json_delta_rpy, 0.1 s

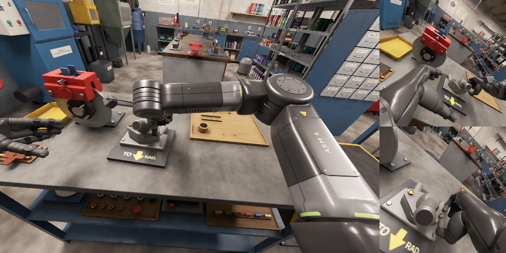R 584 -127 90, 5 -3 -100, 89 -44 6, 8, tips 18 30 106, 18 64 108, 6 43 74, -10 40 66, -21 39 59. L 533 136 184, -4 -93 -37, -100 1 9, 96, tips 15 12 123, 21 -106 124, 4 -106 125, -13 -107 122, -28 -104 102. Base. Head -26 28. Camera 187 -39 436, 68 -39 -62, -42 -90 10

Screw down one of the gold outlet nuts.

{"right": {"position": {"x": 0.5, "y": -0.3, "z": -0.7}, "rotation": {"roll": 0.0, "pitch": 0.1, "yaw": 3.1}}}
